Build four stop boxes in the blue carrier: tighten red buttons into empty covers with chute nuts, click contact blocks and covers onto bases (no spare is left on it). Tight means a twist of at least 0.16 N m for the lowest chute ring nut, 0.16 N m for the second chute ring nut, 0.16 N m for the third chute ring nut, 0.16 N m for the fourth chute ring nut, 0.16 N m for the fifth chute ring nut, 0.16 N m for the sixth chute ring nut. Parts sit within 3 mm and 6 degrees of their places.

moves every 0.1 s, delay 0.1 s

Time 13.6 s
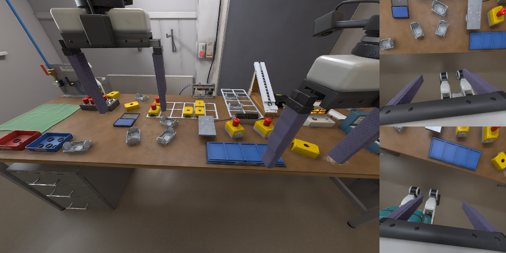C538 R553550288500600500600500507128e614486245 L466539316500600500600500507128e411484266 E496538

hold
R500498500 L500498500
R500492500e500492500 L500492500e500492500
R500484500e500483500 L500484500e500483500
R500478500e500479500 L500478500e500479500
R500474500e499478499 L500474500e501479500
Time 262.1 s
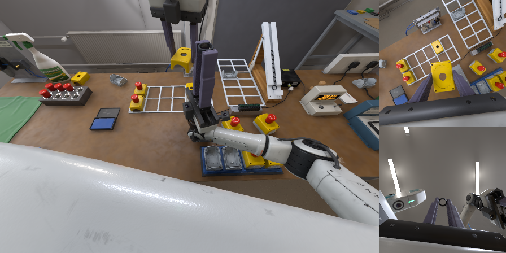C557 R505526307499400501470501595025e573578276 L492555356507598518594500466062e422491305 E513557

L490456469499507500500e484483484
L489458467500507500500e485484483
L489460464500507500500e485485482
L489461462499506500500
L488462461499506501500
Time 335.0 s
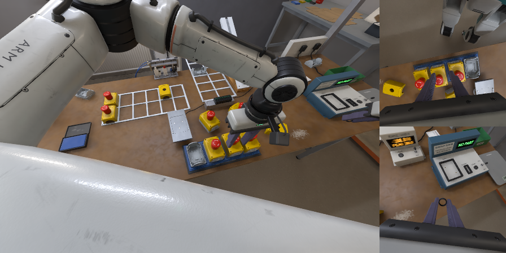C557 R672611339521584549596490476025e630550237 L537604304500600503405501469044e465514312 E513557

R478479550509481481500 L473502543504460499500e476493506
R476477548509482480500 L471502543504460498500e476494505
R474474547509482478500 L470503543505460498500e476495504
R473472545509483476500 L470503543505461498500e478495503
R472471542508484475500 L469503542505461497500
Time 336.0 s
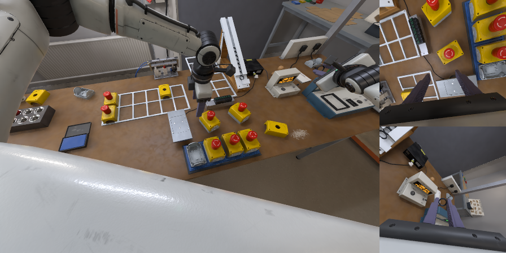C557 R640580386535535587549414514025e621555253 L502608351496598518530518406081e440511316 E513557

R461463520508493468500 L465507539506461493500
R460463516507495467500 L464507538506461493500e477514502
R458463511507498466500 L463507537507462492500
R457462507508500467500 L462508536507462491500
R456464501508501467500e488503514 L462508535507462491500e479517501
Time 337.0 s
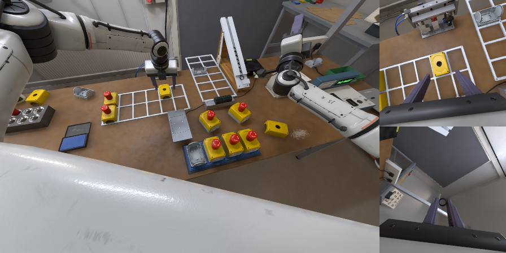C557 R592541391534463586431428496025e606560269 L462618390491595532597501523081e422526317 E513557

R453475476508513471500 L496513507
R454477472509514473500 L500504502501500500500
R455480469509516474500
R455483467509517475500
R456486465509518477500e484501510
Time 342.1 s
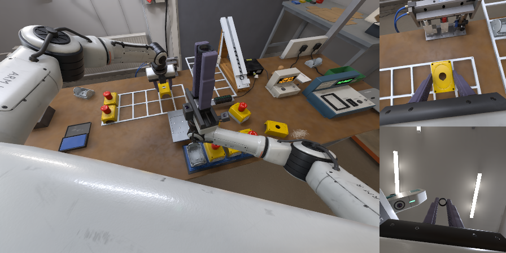C557 R505526307500400501469501595025e573579276 L460626398491594534597500525063e427533318 E513557

L503470486499504500500
L505465477499507500500
L506460471498509500500
L507457467498510500500
L507456466498510500500e476471486
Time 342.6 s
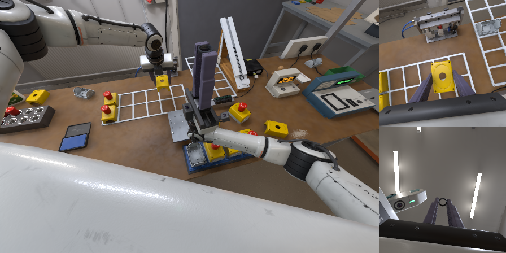C557 R505526307500400501469501595025e573579276 L463607387495594533599500513063e414518313 E513557

L507456465498510500500e479473485
L507456465498511500500e480477484
L507456465498511500500e482479484
L507455465498511500500e484481484
L508455465499511500500e486482484
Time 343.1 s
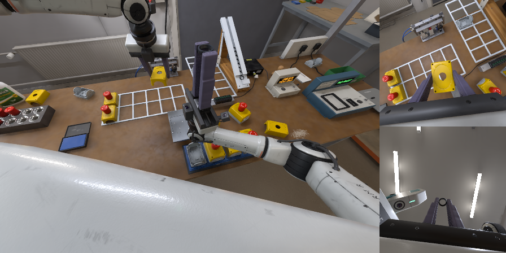C557 R505526307500400501469501595025e573579276 L467582368502595532600500493063e403505304 E513557

L508456465499510500500e488484485
L507456465499510500500e490484485
L507455466499511500500e492484485
L508455466499511500500
L508455465499511500500
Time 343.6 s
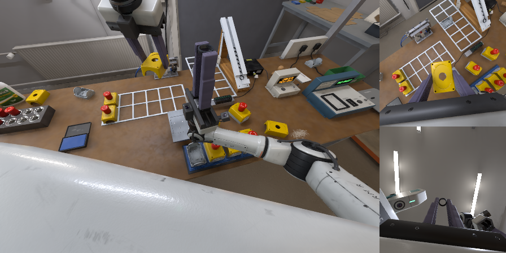C557 R505526307500400501469501595025e573579276 L471557349509595531596500473063e397496295 E513557

L508455465499511500500
L508455466500510499500e498484486
L508455465500510499500
L508455465500511500500
L508455466500511500500
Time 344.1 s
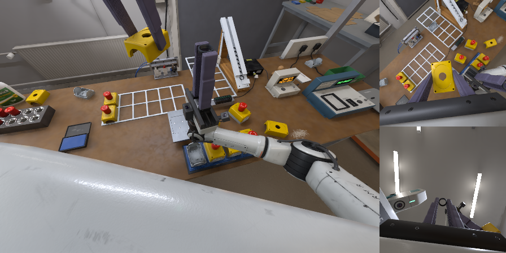C557 R505526307500400501469501595025e573579276 L475532329516594529589499454063e396488288 E513557

L508455466500510500500e506483488
L512459466500510499500e509481488
L525474471500508499500
L538491478500505500500
L545503484
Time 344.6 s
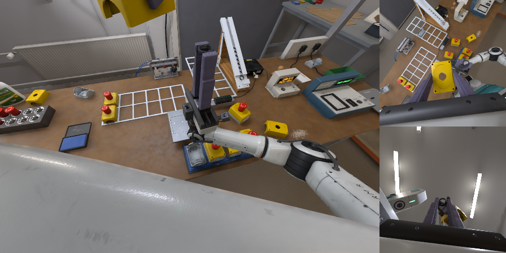C557 R505526307500400501469501595025e573579276 L484513312521594527580499439063e404478285 E513557

L545510488e533486504
L539511491e529489502
L531509494e523492503
L518505497
hold
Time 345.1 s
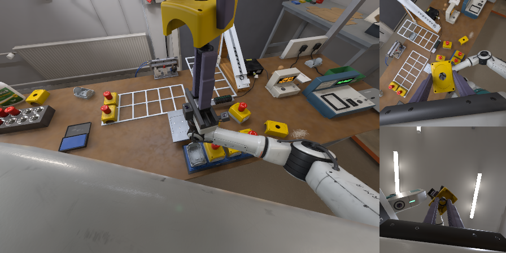C557 R505526307500400501469501595025e573579276 L505517306521594526579500439063e419473286 E513557

hold
hold
hold
hold
L500510501
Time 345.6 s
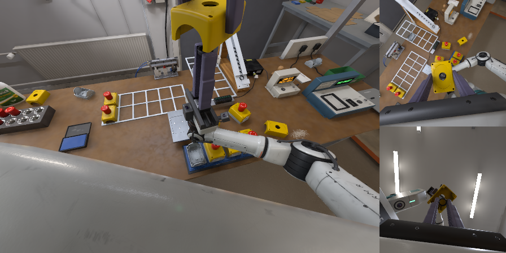C557 R505526307500400501469501595025e573579276 L506517306522594526579499439063e418473286 E513557

L500519502
L500521502
L500518501
L500517500
L500516499500500500514
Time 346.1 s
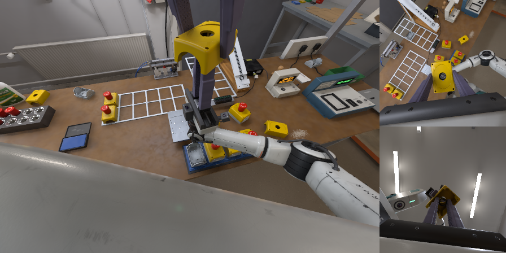C557 R505526307500400501469501595025e573579276 L506528307521594526579499439063e417476289 E513557

L500510499
L500503500
hold
hold
hold
hold
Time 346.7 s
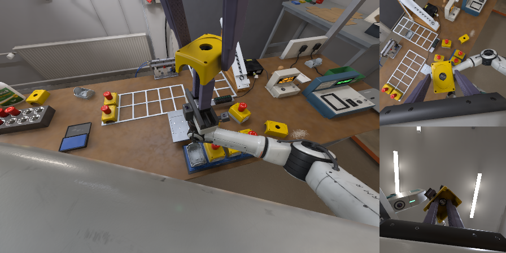C557 R505527307500400501469501595025e573579276 L506530307521594526579499439077e417476290 E513557

hold
L499489499e500496494
L498477498e500493491
L498473497e501493492
L498474498
L496474501500499500500
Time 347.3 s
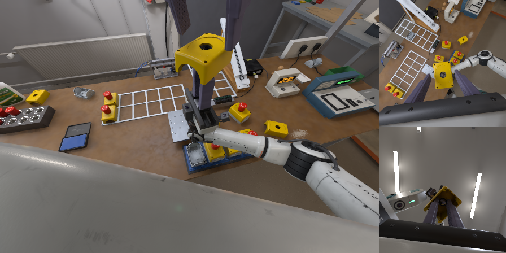C557 R505526307500400501469501595025e573579276 L505519306522594526579499439077e417473286 E513557

L493476505500498501500
L485482516500495502500
L477489527500491503466
L468497537501487503500e491503499
L462505542501485504500e488505500
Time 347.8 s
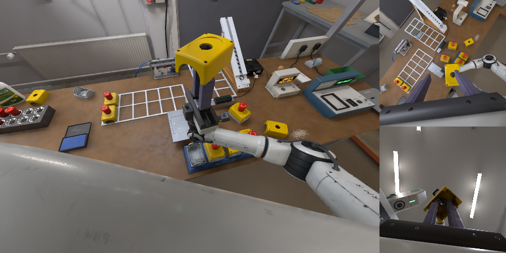C557 R505526307500400501469501595025e573579276 L494511317514595529586502450064e415473286 E513557

L459512542502485504500e486508503
L459517540502486504500e484511504
L458521536502487504500e482512503
L457524534502487504500e481513503
L456526531503487504500e480515503
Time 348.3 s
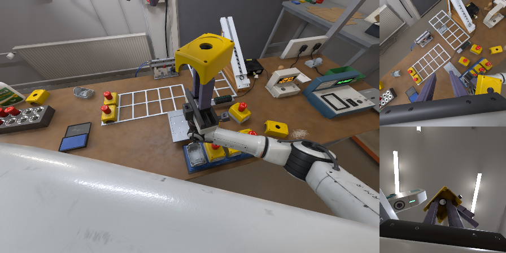C557 R505526307500400501469501595025e573579276 L471521339499594533596510475043e406480287 E513557

L456527529503488503500e479516501
L455526528503488503500e479516500
L454525526503488503500e480516499
L453525524504489503500e479517497
L451525523504489503500e479518496
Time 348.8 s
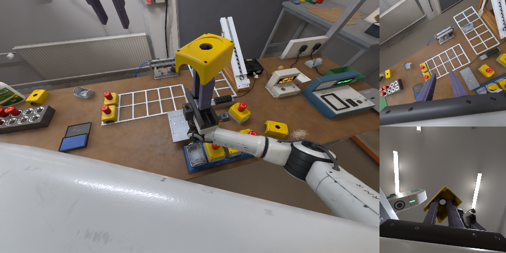C557 R505526307499400501469501595025e573579276 L445536354486592537599516498043e394489287 E513557

L450524521504489503500e480518496
L450523519504489503500e480519495
L449523517504489503500e480519492
L447522515505489502500e481520491
L447521513505489502500e479527492
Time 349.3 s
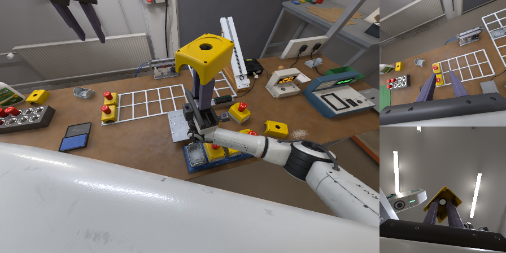C557 R505526307500400501469501595025e573579276 L416549364474588539596519520043e383500283 E513557

L447521511505489503500
L446521509505490503500
L446520507505490502500e482529488
L444520505506490502500e483528486
L444520503506490503500
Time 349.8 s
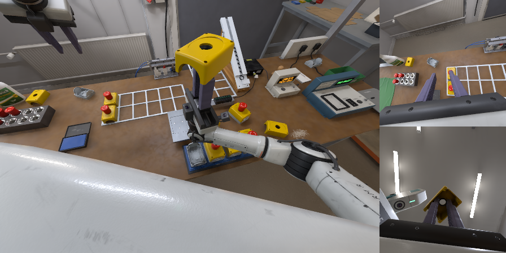C557 R505526307499400501469501595025e573579276 L386561368463583541589520541043e372516277 E513557

L445520501506490503500
L445519498506490502500
L444518496506490502500
L444518494507491503500
L446519492507491503500
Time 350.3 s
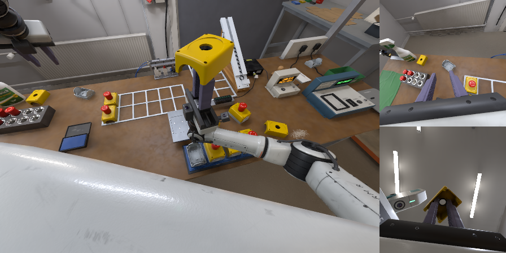C557 R505527307499400501469501595025e573579276 L354572367451577542579518559043e366528267 E513557

L446519490507491502500
L447521488507492502500
L449523486507492502500
L450525484506492502500
L452527483506492502500
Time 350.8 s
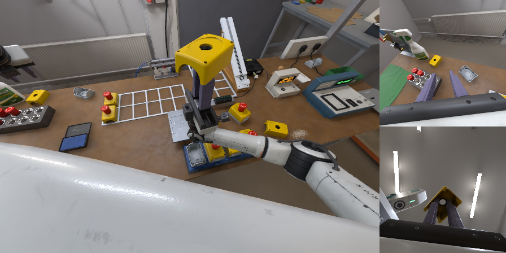C557 R505526307500400501469501595025e573579276 L325584360442570542568512573043e363537256 E513557

L454529481507492502500
L455530480507493502500
L457532479507494502500
L459534479507494502500e498496496
L461534479506494501500e499490505
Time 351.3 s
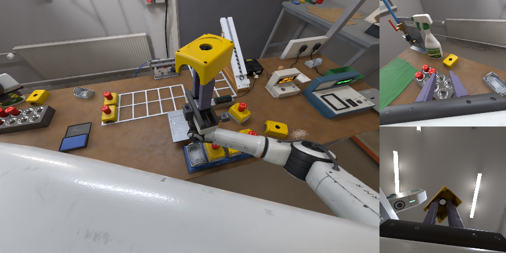C557 R505526307500400501469501595025e573579276 L300601348434562542557505582043e362538250 E513557

L464532483505495501500e501491512
L470526494504496501500e504493524
L479520503
L490510506
hold
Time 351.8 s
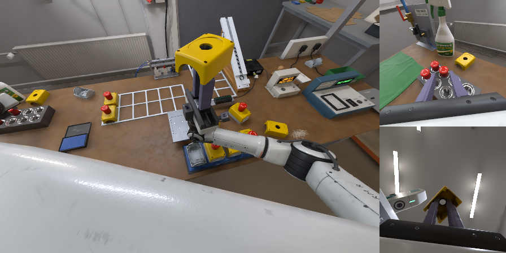C557 R505526307500400501469501595025e573579275 L286614345431559542552501585043e364536260 E513557

L501500500
hold
hold
L495502505501500500500
L490505510
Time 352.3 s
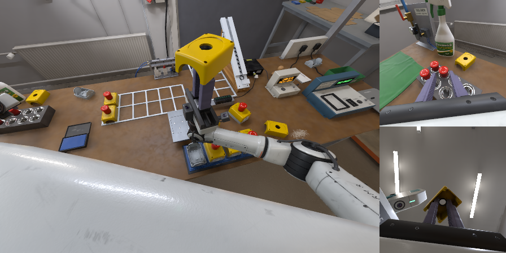C557 R505526307500400501469501595025e573579276 L285614346431558542552500586043e364536262 E513557

Re500500500 L488509511e508509523
L487512510
L487513506500500500500
L492508506
L495502503
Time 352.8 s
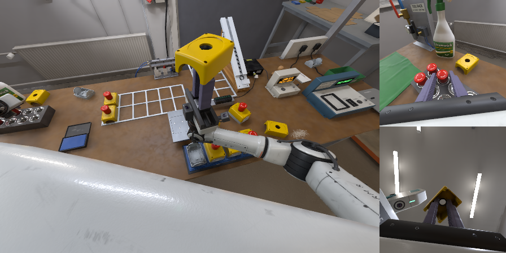C557 R505526307500400501469501595025e573579276 L279620350431558543552500585043e369542274 E513557

hold
hold
L500500500500500500483
hold
hold
hold
